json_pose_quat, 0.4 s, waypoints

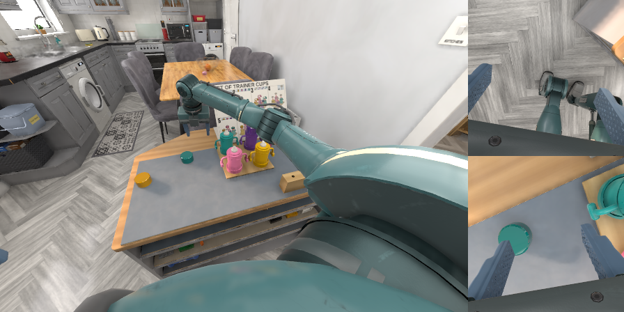R 637 -284 149, 21 -11 -97, -53 -85 -2, 73. L 419 279 199, -1 1 -100, 11 -99 -1, 110. Base. Head -38 41. Camera 95 -52 513, 59 -47 -66, -62 -78 0
{"right": {"position": [0.637, -0.284, 0.149], "rotation": [0.025, 0.955, -0.272, 0.117], "gripper": 0.073}, "left": {"position": [0.419, 0.279, 0.199], "rotation": [0.004, -0.999, -0.054, 0.003], "gripper": 0.110}, "base": [0.000, 0.000, 0.000], "head": [-0.668, 0.718]}

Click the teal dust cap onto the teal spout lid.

{"right": {"position": [0.663, -0.219, 0.080], "rotation": [0.037, 0.959, -0.236, 0.152]}, "left": {"position": [0.419, 0.278, 0.199]}, "head": [-0.666, 0.718]}
